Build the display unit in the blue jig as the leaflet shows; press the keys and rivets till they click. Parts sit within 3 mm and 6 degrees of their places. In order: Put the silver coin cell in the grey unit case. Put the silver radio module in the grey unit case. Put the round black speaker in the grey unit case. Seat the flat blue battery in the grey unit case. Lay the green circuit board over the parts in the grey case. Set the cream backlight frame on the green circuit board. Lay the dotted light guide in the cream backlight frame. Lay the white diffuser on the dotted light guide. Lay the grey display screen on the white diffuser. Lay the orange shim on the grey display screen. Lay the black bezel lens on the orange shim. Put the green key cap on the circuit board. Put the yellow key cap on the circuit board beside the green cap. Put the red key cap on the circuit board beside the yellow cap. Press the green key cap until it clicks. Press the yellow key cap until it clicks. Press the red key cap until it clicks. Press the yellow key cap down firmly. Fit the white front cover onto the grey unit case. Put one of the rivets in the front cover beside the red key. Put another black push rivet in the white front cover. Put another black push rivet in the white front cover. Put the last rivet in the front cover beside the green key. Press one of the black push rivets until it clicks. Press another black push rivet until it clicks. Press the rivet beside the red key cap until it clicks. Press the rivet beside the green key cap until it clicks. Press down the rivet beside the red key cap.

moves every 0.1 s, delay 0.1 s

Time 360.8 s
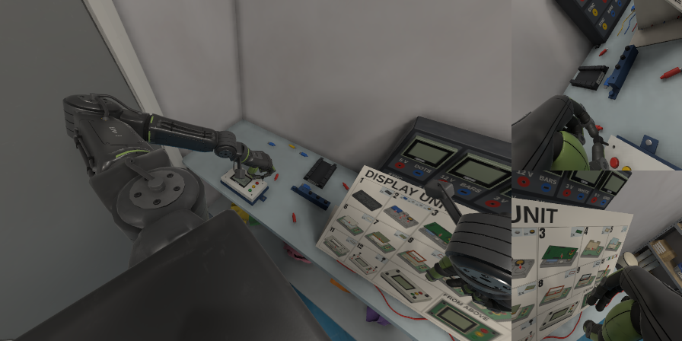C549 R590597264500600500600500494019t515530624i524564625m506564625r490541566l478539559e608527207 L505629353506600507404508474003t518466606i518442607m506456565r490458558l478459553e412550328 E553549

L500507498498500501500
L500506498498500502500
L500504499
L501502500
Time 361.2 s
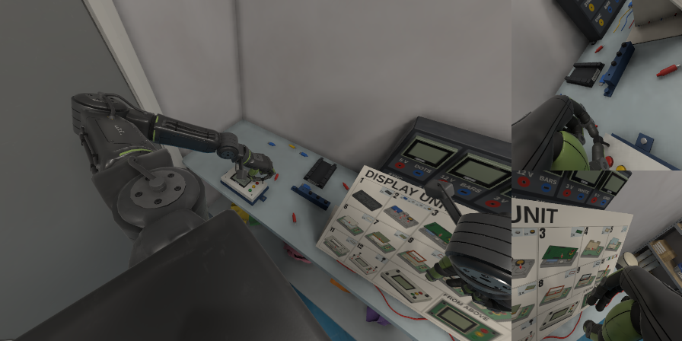C549 R590597264500600500600500494019t515530624i524564625m506564625r490541566l478539559e608527206 L505632353504600503404505473003t518466606i518442607m506456565r490458558l478459553e414550330 E553549

L501501500
L501500500
L500501499
hold
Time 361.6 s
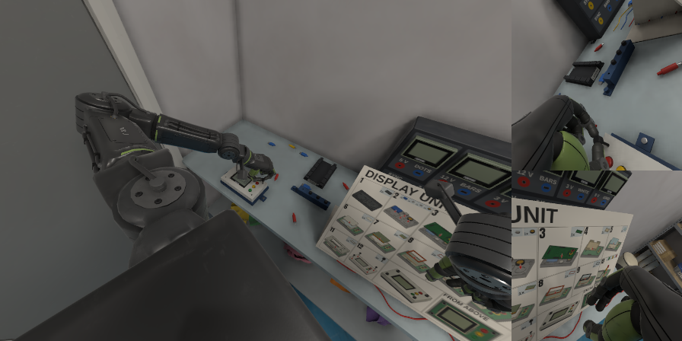C549 R590597264500600500600500494019t515530624i524564625m506564625r490541566l478539559e608527207 L506633353504600503404505473002t518466606i518442607m506456565r490458558l478459553e415551331 E553549

L500500499
hold
hold
hold
L499503498
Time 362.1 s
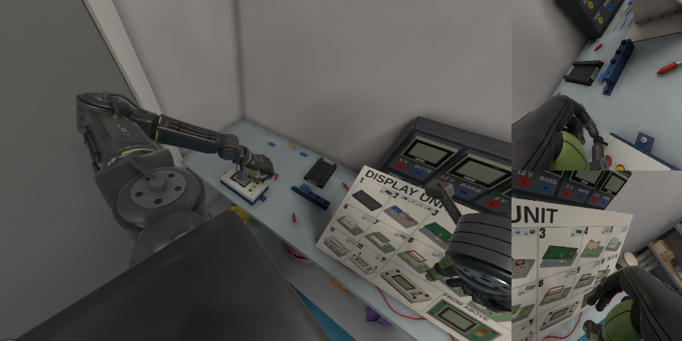C549 R590597264500600500600500494019t515530624i524564625m506564625r490541566l478539559e608527207 L506634354504600503404505473002t518466606i518442607m506456565r490458558l478459553e415551331 E553549

L499508498
L500510498
L500509499
L500505499
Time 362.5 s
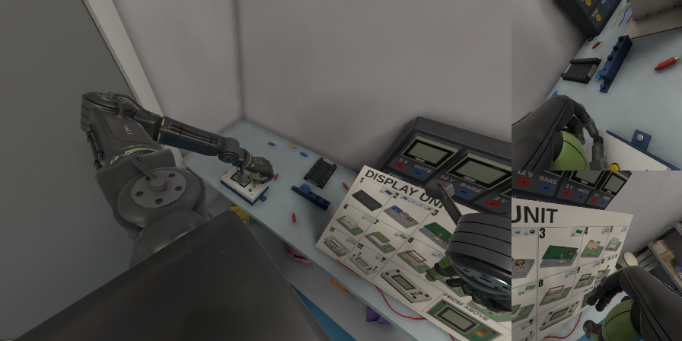C549 R590597264500600500600500494019t515530624i524564625m506564625r490541566l478539559e608527207 L506637353504600504404505474002t518466606i518442607m506456565r490458558l478459553e416551332 E553549

Lt499499500m500500501
Lt500498500i501504498m501500500
Li501505498m500500499r500499499l500500499
Lt500496499i501506497m500500498r500499498l500499498
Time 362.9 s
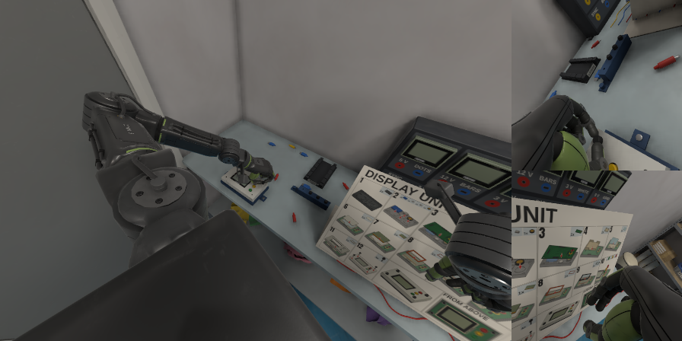C549 R590597265500600500600500494019t515530624i524564625m506564625r490541566l478539559e608527207 L506638354504600504404505473002t518465605i519442607m507456565r490458558l478459553e417551333 E553549

L499501499i501507497
L499500499i501505498
Lt500499499i500502499r500500501l500501501
Lt500501500i500499500m500500501
Lt500504500i500497500
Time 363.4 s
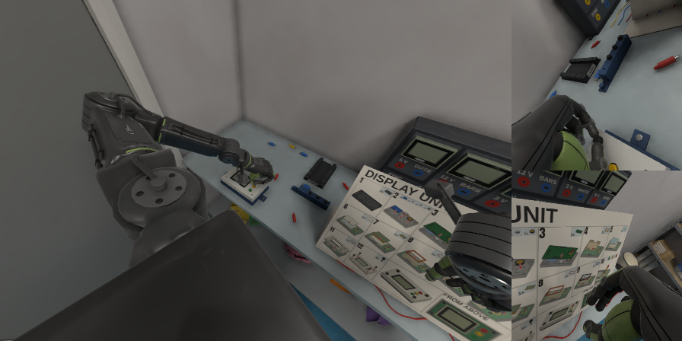C549 R590597264500600500600500494019t515530624i524564625m506564625r490541566l478539559e608527207 L506638353504600504404505473002t517465605i518442608m506456564r490457557l478458551e417551333 E553549

Lt500506502i500495500
Lt500505502
Lt500504501
L499500499
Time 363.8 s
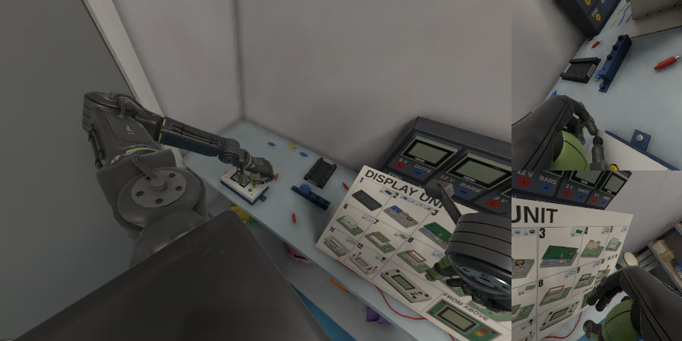C549 R590597264500600500600500494019t515530624i524564625m506564625r490541566l478539559e608527207 L506637353504600504404505474007t517468605i518438608m506456565r490457558l478459552e417551333 E553549

L499499499t500503501
L499494499t500503501
L499488499t500503501
L499482498t500500501i500499499m500500502r500501501l501500502e492500492
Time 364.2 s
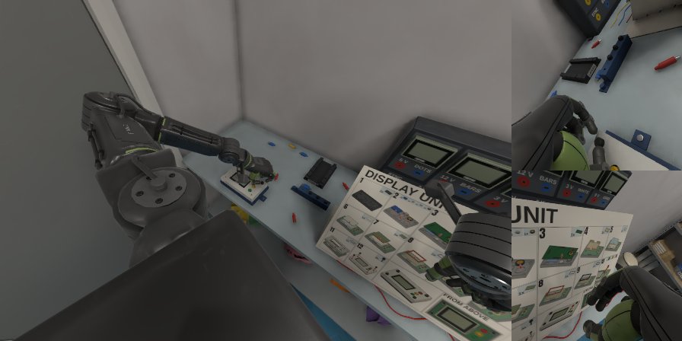C549 R590597264500600500600500494019t515530624i524564625m506564625r490541566l478539559e608527207 L506636353504600503404505473011t517472606i518437608m506456565r490457558l478459552e416551332 E553549

L500481498i499499500m500501505r500500503l501501504e492500492
L501487499m500500506r500502506e495500494
Lt500499500m500500506l500500503
L500499499m500500505r500500502l500500502
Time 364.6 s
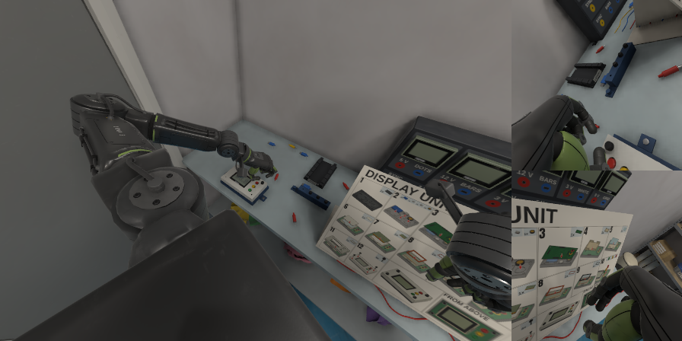C549 R590597264500600500600500494019t515530624i524564625m506564625r490541566l478539559e609527207 L506630353504600504404505473011t517471606i518436608m506456570r490459562l478460556e414551330 E553549

Lm500500502r500500502l500500502
L501499498m500500502r500500502
L509499496500501500500
L519498495500502500500l501500501
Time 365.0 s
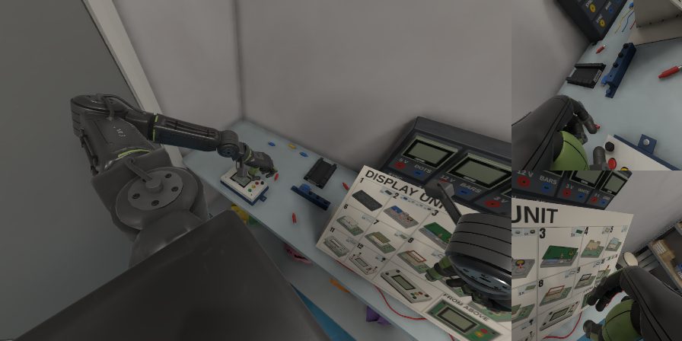C549 R590597264500600500600500494019t515530624i524564625m506564625r490541566l478539559e608527207 L506630353504600503404505474010t517471606i518436608m506456574r490459565l478460558e415551331 E553549

L530498493500503500500
L538499491499504500500
L543499489499505500500r500501501l500501501
L545499489500506500500
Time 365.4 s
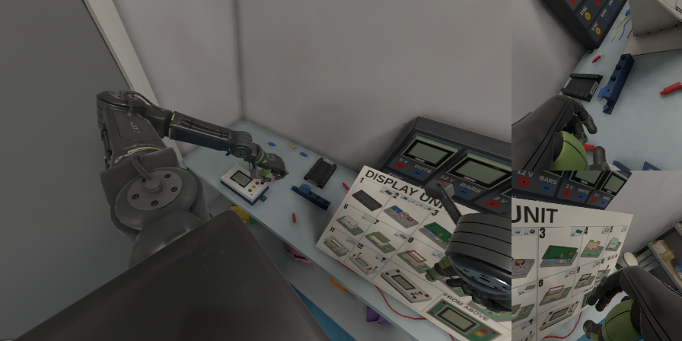C549 R590597264500600500600500494019t515530624i524564625m506564625r490541566l478539559e608527207 L518630351504600502403504478010t517470606i518436608m506456574r490459565l479460559e423552338 E553549

L544499489500506500500
L544498489499505500500
L543499489499505499500
L539500490500504499500e541500512
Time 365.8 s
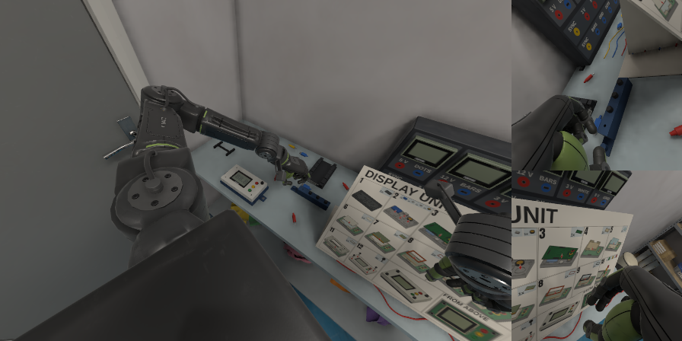C549 R590597264500600500600500494019t515530624i524564625m506564625r490541566l478539559e608527206 L538630346504600501401504486010t517470606i518436608m506456574r490460566l478461560e442554348 E553549

L529504492500502500500
L519506494
L508504496
hold
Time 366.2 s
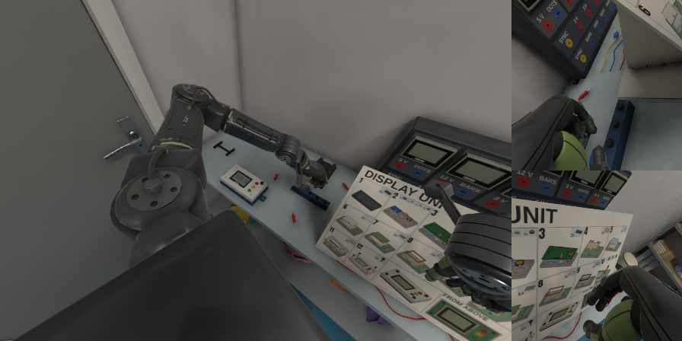C549 R590597264500600500600500494019t515530624i524564625m506564625r490541566l478539559e608527207 L552633343504600500401504490010t517470606i518436608m506456574r490460566l478461560e456555352 E553549

L499499499
hold
L500500499
L499508499500501500500
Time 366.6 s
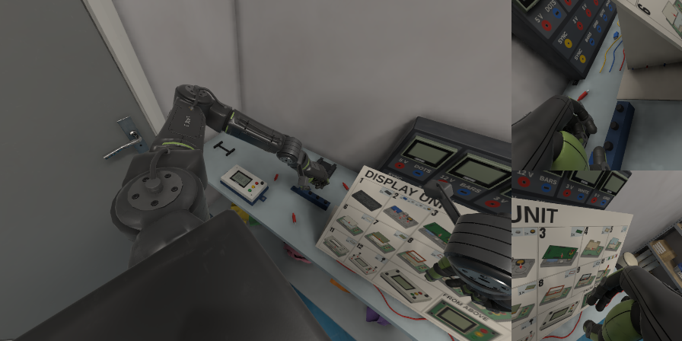C549 R590597264500600500600500494019t515530624i524564625m506564625r490541566l478539559e608527207 L552633343504600500401504490010t517470606i518436608m506456574r490460566l478461560e457555352 E553549

L499515498
L499516498
L499512498
L499506498
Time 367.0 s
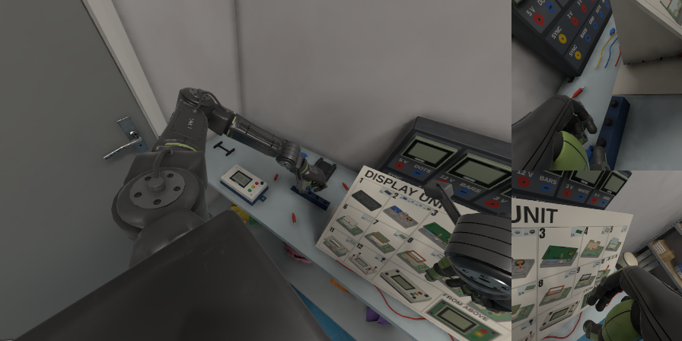C549 R590597264500600500600500494019t515530624i524564625m506564625r490541566l478539559e608527207 L552638343504600500400504491010t517470606i518436608m506456574r490460566l478461560e458558352 E553549

hold
L500499499
Lt500495500i501505500
hold
Li501505500
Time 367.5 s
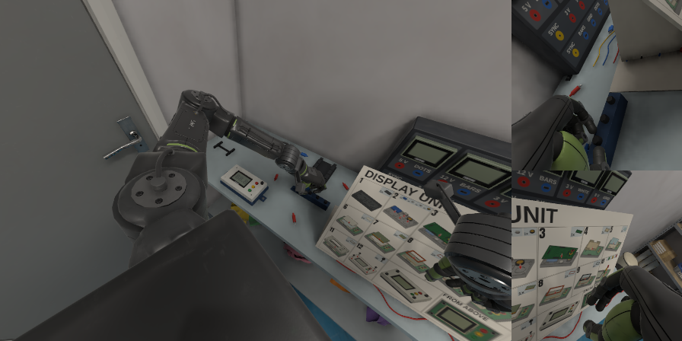C549 R590597264500600500600500494019t515530624i524564625m506564625r490541566l478539559e608527207 L552640343504600500400504491009t517470606i518436608m506456574r490460566l478461560e458559352 E553549

Li500505500
Lt500502500i500501500
Lt500501499i500502498m500500499r500500499l501500499
Lt501497497i501504497m500500497r500500497l501500497
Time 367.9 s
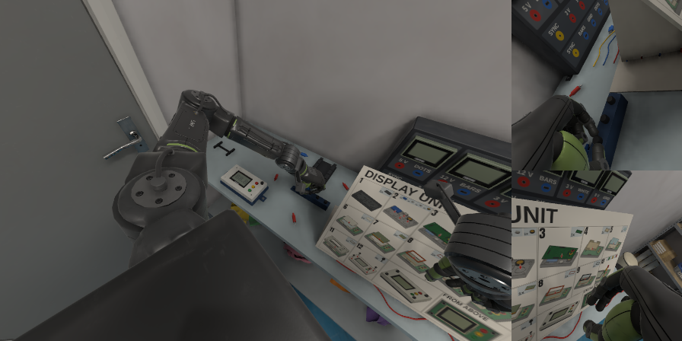C549 R590597264500600500600500494019t515530624i524564625m506564625r490541566l478539559e608527207 L552640343504600500400504491003t517467607i518441608m506456574r490460566l478461560e458559352 E553549

Lt501494497i501505497
Lm500500497r500500497l501500497
Lt500494498i501506498m500500497r500500497l501499497
Lm500500497r500500497
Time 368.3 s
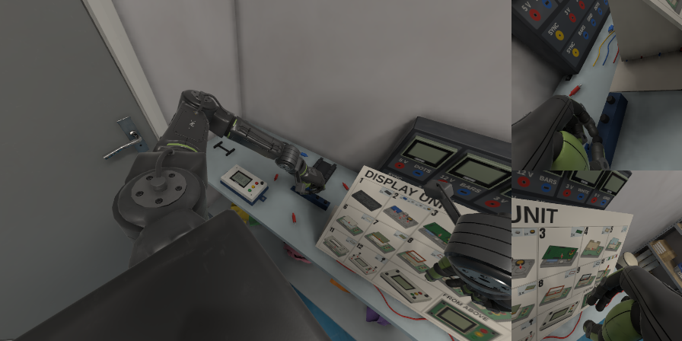C549 R590597264500600500600500494019t515530624i524564625m506564625r490541566l478539559e608527207 L552640343504600500400504491002t518466605i519442607m506456571r490460563l479461557e458559352 E553549

Li501507498m500500497r500500497l500500498
L500498499t501494498i501507497m500500497r500500497l500500498
L500494499
L500489499m500500497r500499497l500499498
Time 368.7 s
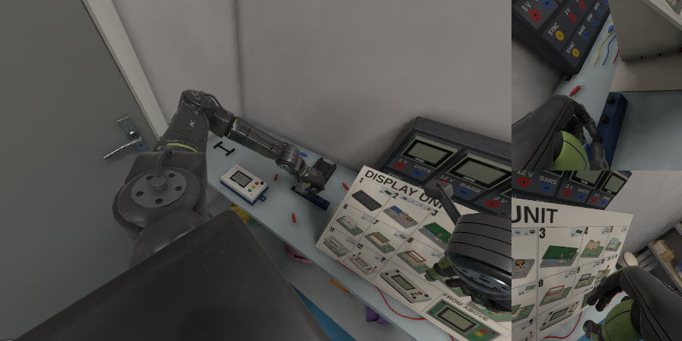C549 R590597264500600500600500494019t515530624i524564625m506564625r490541566l478539559e608527207 L552640343504600500400504491002t518466606i518443608m507456567r490460559l479461554e458558352 E553549

L500481499
L500476499
L500476499m500499498r500499499l500499499
L500479498
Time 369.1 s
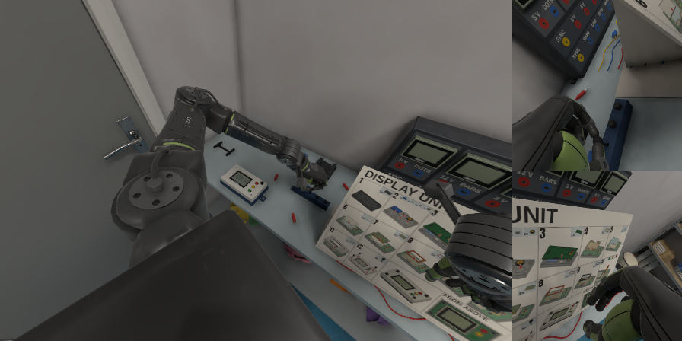C549 R590597264500600500600500494019t515530624i524564625m506564625r490541566l478539559e608527207 L552633343504600500401504491002t518466606i518443608m507456565r490460557l479460552e456556352 E553549

L500487498
Lr499499499l500499499
hold
hold
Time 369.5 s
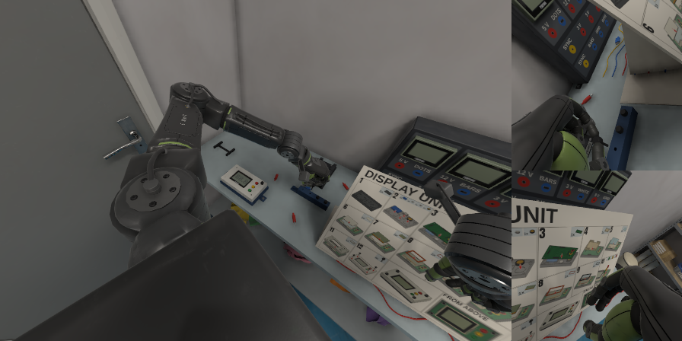C549 R590597264500600500600500494019t515530624i524564625m506564625r490541566l478539559e608527207 L552628343504600500400504491002t518466606i518443608m507455563r490458556l478458551e455554351 E553549

L489499503500499500500
L477499509r500499500
L466499514500498500500
L458499517500497500500
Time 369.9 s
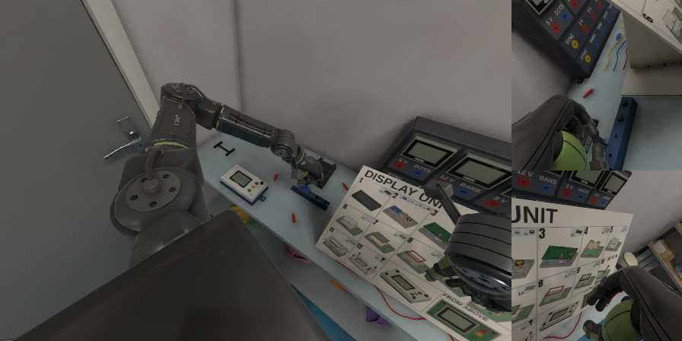C549 R590597264500600500600500494019t515530624i524564625m506564625r490541566l478539559e608527207 L542628347504600500401504489002t518466606i518443608m507455563r490458556l478458551e445553349 E553549

L453499519499496500500
L452499520499496500500
L452500520500497501500
L452500520500497501500
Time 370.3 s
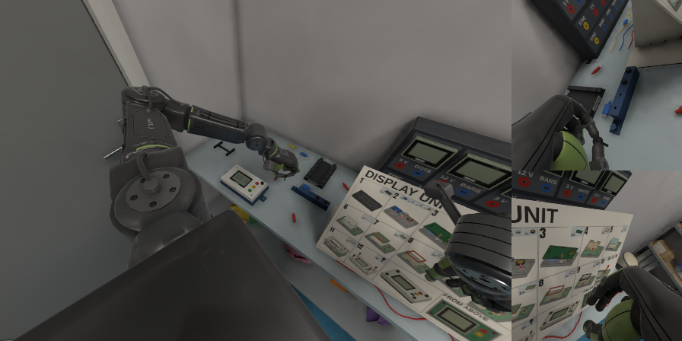C549 R590597264500600500600500494019t515530624i524564625m506564625r490541566l478539559e608527207 L522628356504600499401504483002t518466606i518443608m507455563r490457556l478458551e427552341 E553549

L452499520499497501500
L452499521499497501500e471501475
L452500520500497500500e474504475
L452500520500497500500e477504477
